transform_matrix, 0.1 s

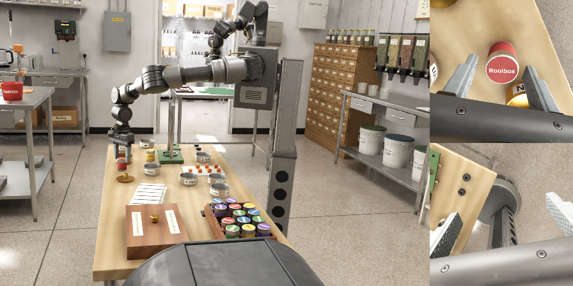R 319 -381 383, 0 0 -100, -48 -88 0, 110. L 613 270 61, 0 0 -100, 92 -39 0, 60. Base. Camera -62 1897 625, 15 -95 -26, -98 -17 6
right matrix: 0.878 -0.480 -0.002 0.319 -0.480 -0.878 0.001 -0.381 -0.002 0.000 -1.000 0.383; gripper: 0.110
left matrix: 0.386 0.923 -0.003 0.613 0.923 -0.386 0.001 0.270 0.000 -0.003 -1.000 0.061; gripper: 0.060
base: 0.000 0.000 0.000

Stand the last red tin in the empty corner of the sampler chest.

left matrix: 0.386 0.922 -0.001 0.613 0.922 -0.386 0.001 0.270 0.000 -0.002 -1.000 0.056
